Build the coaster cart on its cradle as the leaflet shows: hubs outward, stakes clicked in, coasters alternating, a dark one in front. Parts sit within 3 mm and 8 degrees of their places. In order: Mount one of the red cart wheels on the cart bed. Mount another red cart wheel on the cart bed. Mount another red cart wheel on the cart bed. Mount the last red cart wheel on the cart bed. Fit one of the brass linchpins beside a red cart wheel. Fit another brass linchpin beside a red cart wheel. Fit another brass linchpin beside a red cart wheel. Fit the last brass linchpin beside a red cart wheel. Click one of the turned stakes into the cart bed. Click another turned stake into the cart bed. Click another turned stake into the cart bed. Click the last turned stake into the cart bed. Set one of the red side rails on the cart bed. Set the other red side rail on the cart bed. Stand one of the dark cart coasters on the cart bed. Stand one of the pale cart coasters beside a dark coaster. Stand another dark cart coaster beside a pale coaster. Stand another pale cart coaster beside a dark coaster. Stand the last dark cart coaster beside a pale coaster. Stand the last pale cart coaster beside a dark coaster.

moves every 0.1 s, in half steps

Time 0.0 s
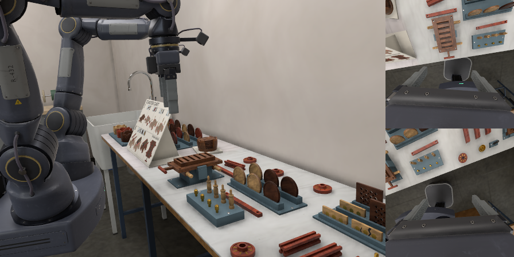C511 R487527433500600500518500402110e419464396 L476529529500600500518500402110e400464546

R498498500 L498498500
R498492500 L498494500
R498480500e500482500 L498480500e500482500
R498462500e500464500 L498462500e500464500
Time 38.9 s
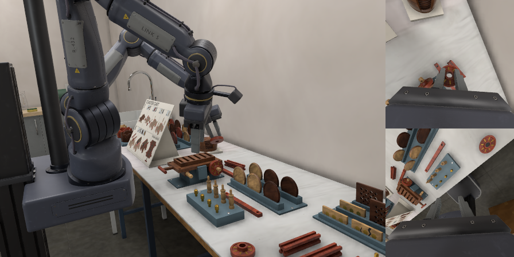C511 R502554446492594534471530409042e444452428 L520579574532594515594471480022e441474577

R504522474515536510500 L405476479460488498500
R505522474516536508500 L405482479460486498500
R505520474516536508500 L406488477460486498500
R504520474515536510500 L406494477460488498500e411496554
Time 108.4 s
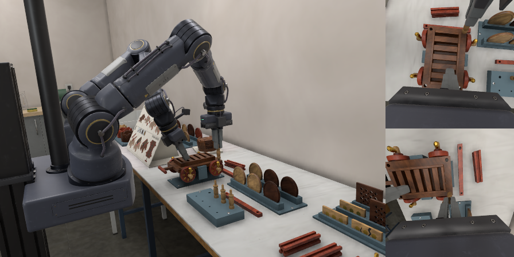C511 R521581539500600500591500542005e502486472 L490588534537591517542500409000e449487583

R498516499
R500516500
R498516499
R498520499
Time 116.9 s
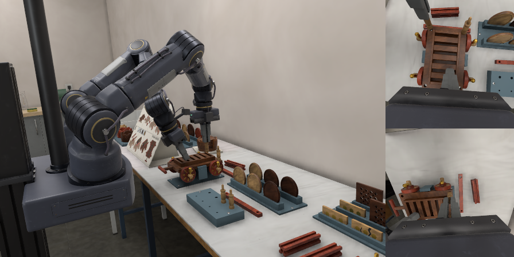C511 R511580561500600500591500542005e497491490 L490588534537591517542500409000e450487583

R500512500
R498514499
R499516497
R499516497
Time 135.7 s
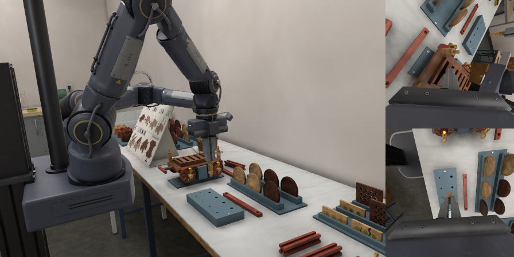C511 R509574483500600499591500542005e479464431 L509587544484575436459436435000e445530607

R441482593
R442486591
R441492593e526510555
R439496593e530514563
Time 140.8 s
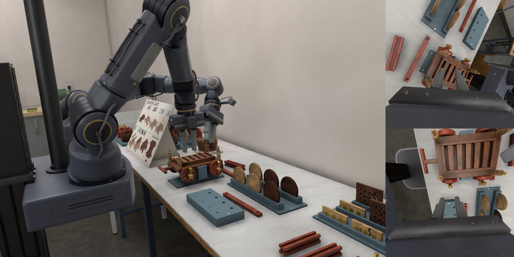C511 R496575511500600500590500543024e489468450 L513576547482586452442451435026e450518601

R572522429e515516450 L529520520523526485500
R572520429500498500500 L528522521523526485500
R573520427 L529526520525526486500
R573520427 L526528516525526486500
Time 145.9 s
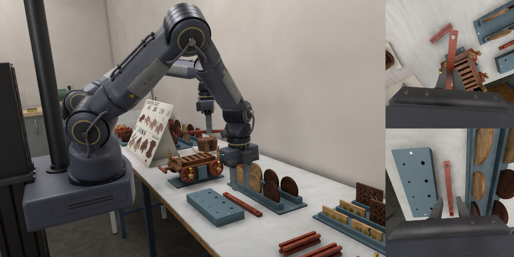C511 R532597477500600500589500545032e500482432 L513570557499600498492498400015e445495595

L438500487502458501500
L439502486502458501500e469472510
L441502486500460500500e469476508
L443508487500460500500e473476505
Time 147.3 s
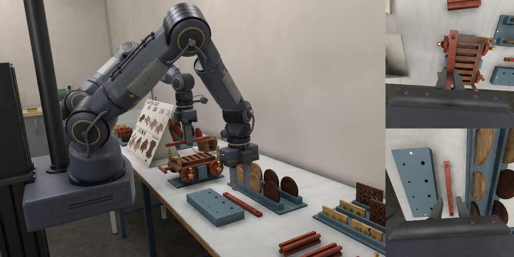C511 R532597477500600500589500545032e500483432 L492577553500600500541500409015e436487598

L498506499
L498508499
L498508499
L498510499
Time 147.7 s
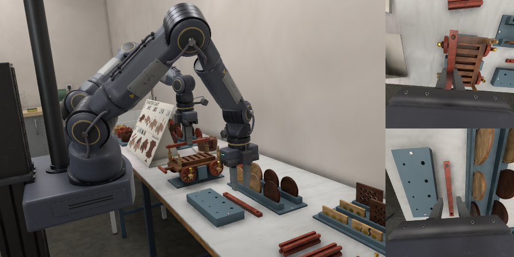C511 R532597477500600500589500545032e500483432 L492579553499600500542501409015e437487597

L498514499
L498518499
L497516501
L497512501
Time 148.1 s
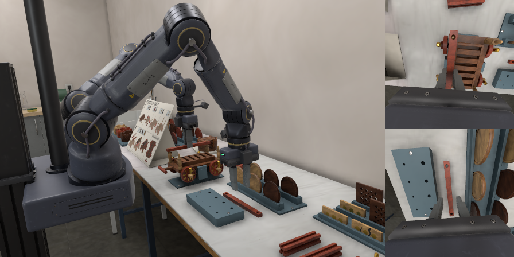C511 R532597477500600500589500545032e500483432 L492582553499600500542501409015e438489597

hold
hold
hold
R498520499
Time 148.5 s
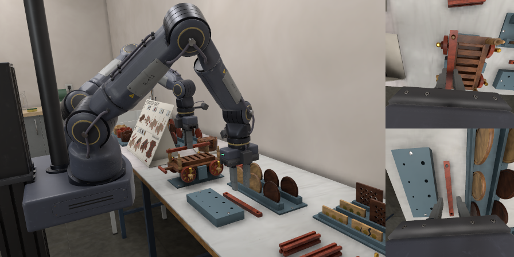C511 R532597477500600500589500545032e500483432 L492583553499600500542501409015e438489597

R496540499
R496554500
R497554501
R497544501
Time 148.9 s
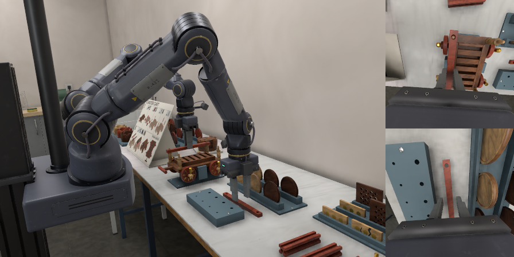C511 R531607477499600500589500545032e504488434 L492583553499600500542501409015e438489597

R498528499
R498512499
hold
hold
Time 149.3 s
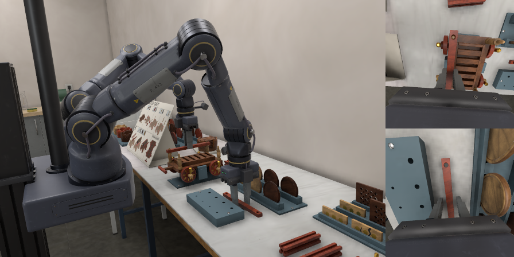C511 R532611477500600500589500545032e506491435 L492583553499600500542501409015e438489597

hold
R498498499498500499468
hold
hold
hold
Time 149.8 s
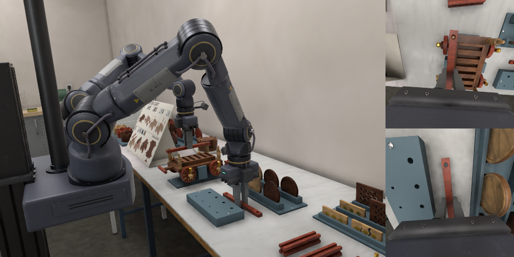C511 R532611476500600499589500545015e506490436 L492583553499600500542501409015e438489597

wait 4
L498498499500500500511
hold
hold
hold
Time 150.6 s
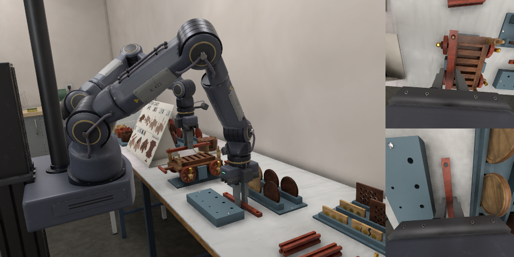C511 R532611476500600499589500545015e506490436 L492583553499600500542501409026e438489597

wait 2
R497484501 L497494501
R497460501 L497482501
R497436501501504498500 L498468499
R497420501500510500500 L496458499
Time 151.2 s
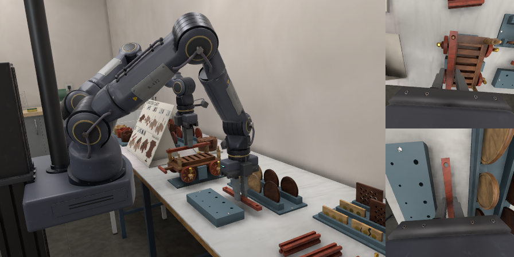C511 R531604477500600500590500544015e503486434 L492579553499600500542501409026e437487597

R496422505500520500500 L490452505e475482503
R491434514500530500500 L475446516e460476509
R484448526500536500500 L458446525
R478458535500538500500 L447454533
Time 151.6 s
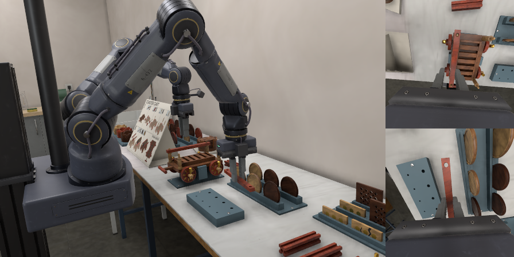C511 R530590479500600500597500526015e496477434 L488569555500600501542501409026e429482598

R476470542500538500500e492484521 L442462536
R474476546500538500500 L439464537
R473480550500538500500 L439464537
R471482549500538500500 L439464537
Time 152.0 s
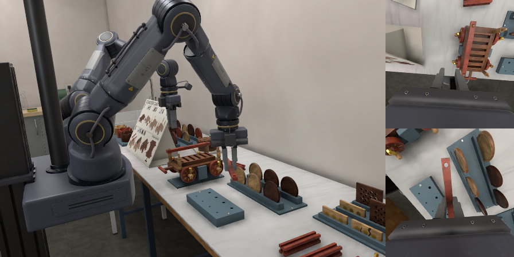C511 R525585489500600500600500499015e494474439 L476562563500600500542500409026e413474599

R471482549502538501500 L439464537e416470490
R472482547502538501500 L440464535e417470482
R472480547500538500500 L439462537e415464470
R472480547500538500500 L439462537
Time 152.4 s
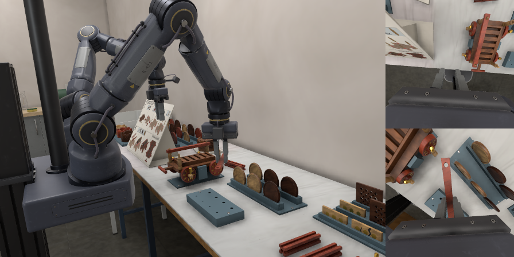C511 R520581499500600500596500472015e492471446 L464554571500600500542500409026e395466594

R471482549500538500500 L438464539500500500500
R473482550500540500500 L438462539
R473482548500538500500 L440462535
R474482546500538500500 L440464533
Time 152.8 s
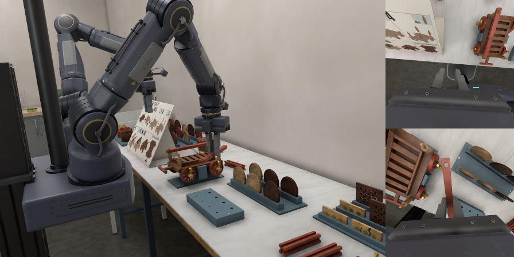C511 R514578509500600500585500447015e490469454 L452547579500600500542500409026e380456575

R472480547500538500500 L448468530500500500500
R472480547500538500500 L458474525
R473482550500538500500 L473482515
R473484550500538500500 L486492508
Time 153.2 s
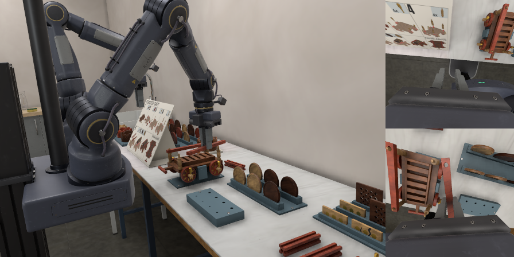C511 R509574519500600499567500426015e487468461 L443542584500600500542500409026e379450554

R471488549500538500500
R471494549503538499500
R474506541503532499500
R482522530500522500500
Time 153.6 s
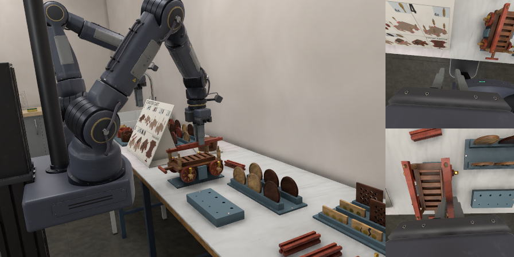C511 R504573528500600500548500412015e485467469 L443541584500600500542500409026e378450554

R490524515500510500500
R497514503 L499498497
hold
hold
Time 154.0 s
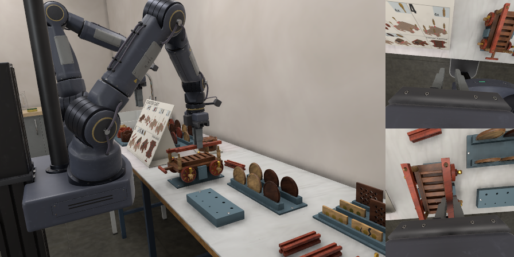C511 R502577531500600500542500409015e485469472 L443541584500600500542500409026e378450554

hold
hold
R498502499
R498506499499500502500
R498508499
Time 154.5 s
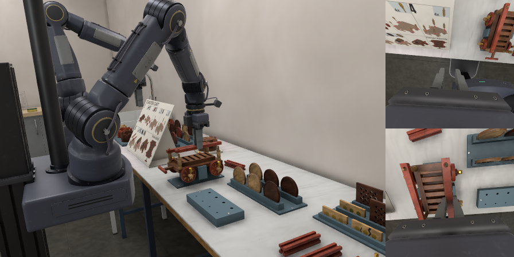C511 R502578531499600500542500409015e486469473 L443541584500600500542500409026e378450554

R499506497
R499508497
R499510497
R498514499
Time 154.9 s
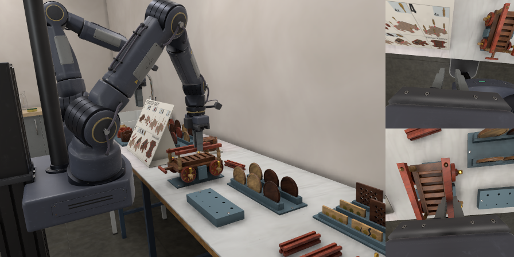C511 R502580531499600500542500409015e487470474 L443541584500600500542500409026e378450554

R498516499
R499516497
R499512497
hold
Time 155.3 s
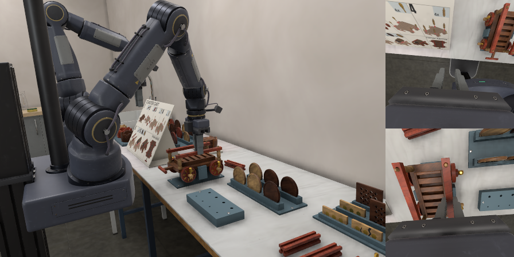C511 R502583531499600500542500409015e487471475 L443541584500600500542500409026e378450554

R498502499
hold
hold
R499500497500500500511
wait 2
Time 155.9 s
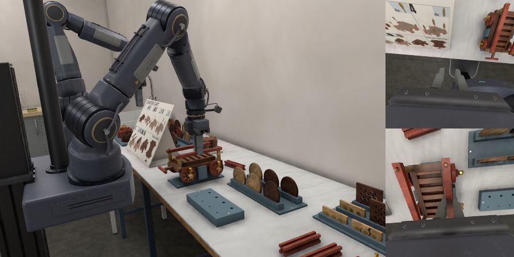C511 R502583531500600500542500409015e487471475 L443541584500600500542500409026e378450554

hold
hold
hold
R498496499
R498480499
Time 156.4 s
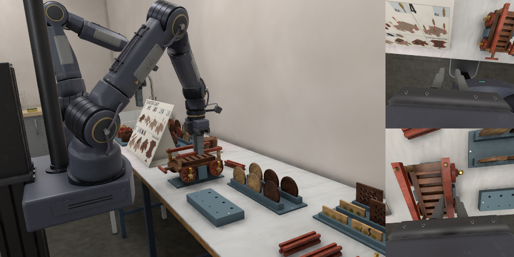C511 R502583531499600500542500409026e487471475 L443541584500600500542500409026e378450554

R500462500500498500500
R506448496500490500500e496486471
R515446489500480500500
R532466478500470500500
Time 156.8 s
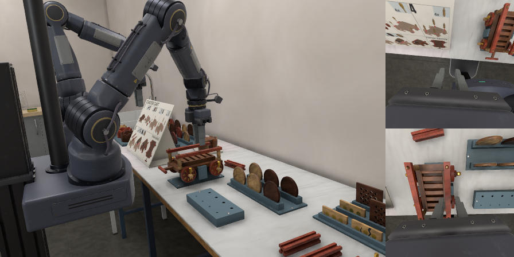C511 R504573530500600500550500414026e486468470 L443541584500600500542500409026e378450554

R545490472500464500500
R553506469500460500500
R553508469500460500500
R551508468500460500500
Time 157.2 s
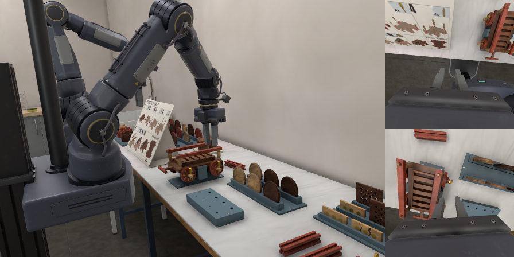C511 R515574524499600500572500431026e490471464 L443541584500600500542500409026e378450554

R551506468500460500500
R553506469500460500500
R553506469501460498500
R550508470501460498500
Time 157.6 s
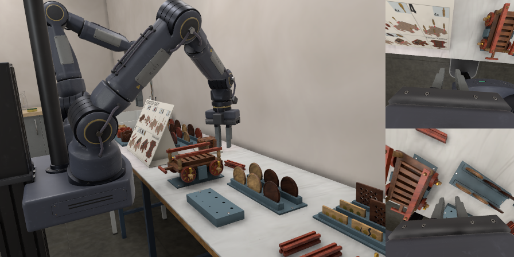C511 R526575517500600500589500454026e495474459 L443541584500600500542500409026e378450554

R551508468500460500500
R550506470500460500500
R553506469500460500500
R552506470501460498500
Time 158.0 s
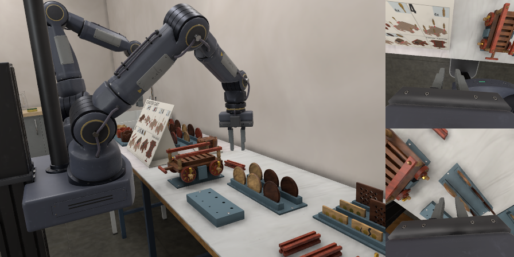C511 R537577511499600500598500481026e499479455 L443541584500600500542500409026e378450554

R551508468501460498500
R551508468500460500500
R553506469500460500500
R552508470500460500500
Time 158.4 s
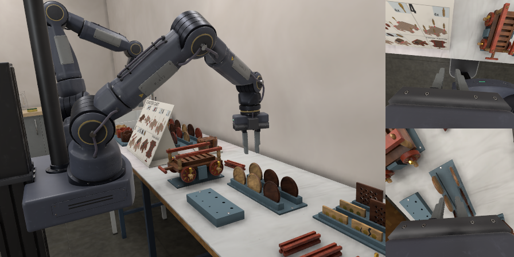C511 R548579505500600500600500509026e504484451 L443541584500600500542500409026e378450553

R551510468501460498500
R550516470501458498500
R547520471500460500500
R536530477500470500500
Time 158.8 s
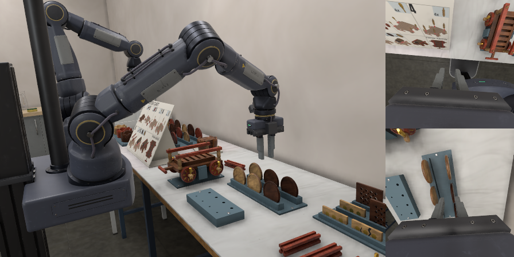C511 R557582499500600500594500534026e508491448 L443541584500600500542500409026e378450553

R523534485501482498500e519536494
R509526493501490498500
R503508499
hold
hold
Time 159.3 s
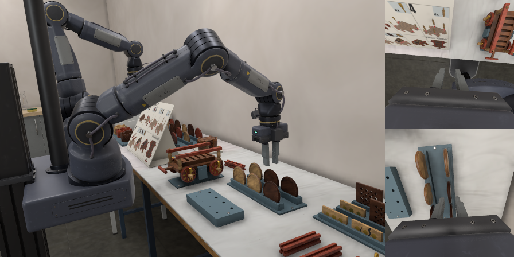C511 R560587498500600500591500542026e510495447 L443541584500600500542500409026e378450553

R498520499500500500494
R496542500
R496548499
R498536499
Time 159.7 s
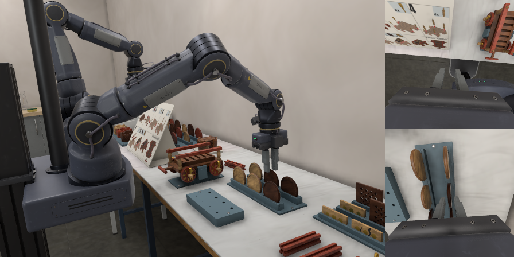C511 R560594498500600500590500543020e512499448 L443541584500600500542500409026e378450553

R498520499
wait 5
R498498499500500500480
hold
hold
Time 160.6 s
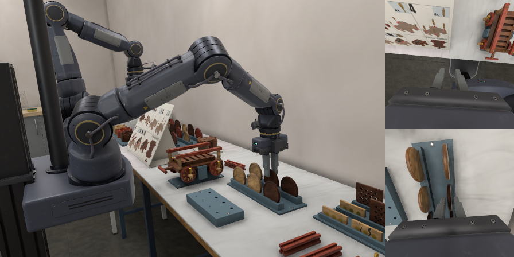C511 R560596498500600500591500542020e512500448 L443541584500600500542500409026e378450553

hold
hold
hold
hold
hold
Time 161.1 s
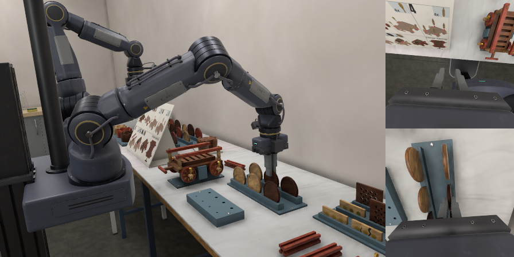C511 R560596498500600500591500542007e512500448 L443541584500600500542500409026e378450553

R498486499
R498466499
R493440502
R488424504
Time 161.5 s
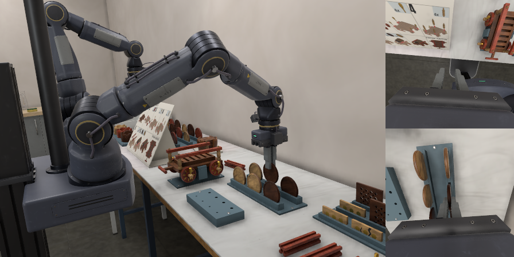C511 R559588498500600500591500542007e511496447 L443541584500600500542500409026e378450553

R469420514
R443428527
R419438540
R411446543
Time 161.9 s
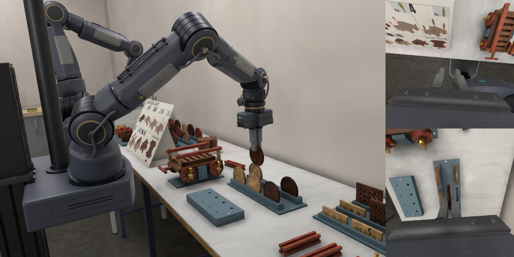C511 R547574504500600500591500542007e504485447 L443541584500600500542500409026e378450553

R409450543
R409450543e470460506
R409454543
R406458546
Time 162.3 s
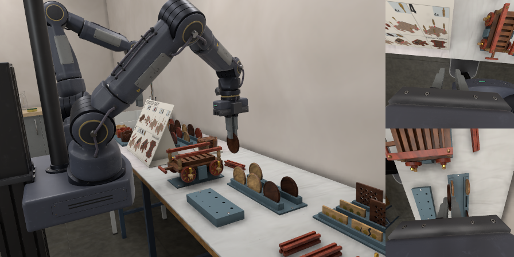C511 R529565513500600500591500542007e497476448 L443541584500600500542500409026e378450554

R403468547
R403476547
R401484546
R401490546
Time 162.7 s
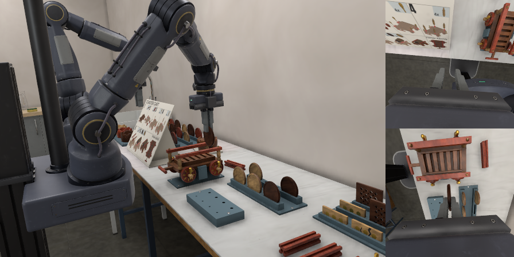C511 R509560523500600500591500542007e491470453 L443541584500600500542500409026e378450554

R399496547
R401502548
R406518544
R414542540
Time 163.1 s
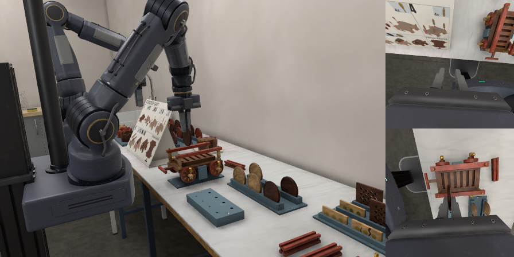C511 R490563532500600500591500542007e488468461 L443541584500600500542500409026e378450554

R436558529
R466558515e515524540
R490542503
R499522497
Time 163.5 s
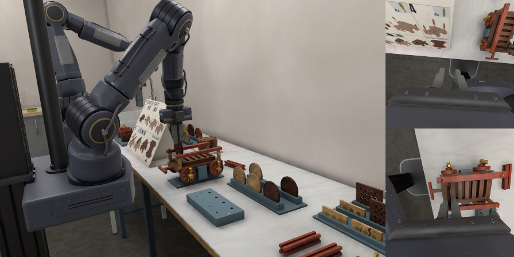C511 R484573536500600500591500542007e490472470 L443541584500600500542500409026e378450554

hold
hold
hold
R498504499
R500510500
